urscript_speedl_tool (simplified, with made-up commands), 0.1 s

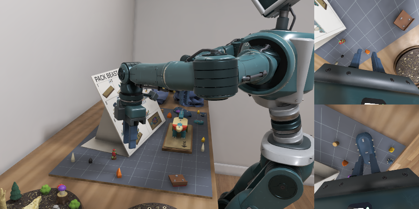R 163 386 1429, 0 100 0, 88 0 48, 19. L -59 351 799, 1 100 0, 48 0 -88, 30. Base. Camera 461, 2 28 96, 100 -7 0

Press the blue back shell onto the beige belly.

right: speedl(in_tool([-0.003, -0.001, 0.013, 0.00, 0.00, 0.00]), a=5)
right: rq_move(210)
left: speedl(in_tool([0.000, 0.000, 0.000, 0.00, 0.00, 0.00]), a=5)
left: rq_move(185)
set_base([0.000, 0.000, 0.00])
